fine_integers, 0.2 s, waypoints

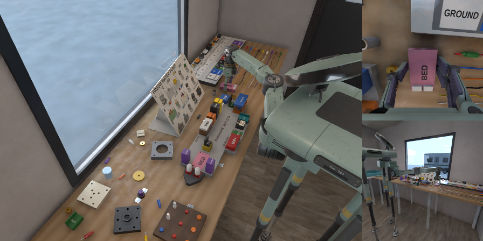R 768 -405 826, 0 -1 -100, 40 -92 0, 67. Base. Camera -27 766 1814, 53 -50 -69, -69 -72 0
76806,-40462,82567,30710,6397,-59,6741,0,0,0

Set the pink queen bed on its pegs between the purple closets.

76809,-40465,82651,30760,6409,51,4936,5,-22,-1
